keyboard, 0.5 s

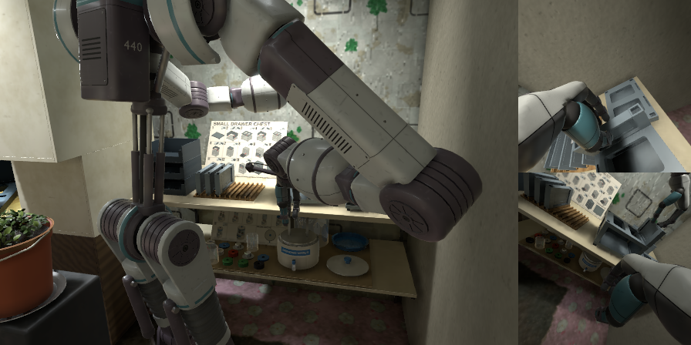R 80 433 1041, 1 100 0, 33 -1 94, 38, tips 21 29 153, 30 87 154, 6 88 155. L 296 274 1382, -1 100 0, -99 -1 12, 22, tips 21 -36 153, 30 -78 154, 6 -79 154. Base. Camera 1253, -1 27 96, 100 3 0

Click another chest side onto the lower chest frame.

R> x1 L> a55 r35 w18 e1 z5
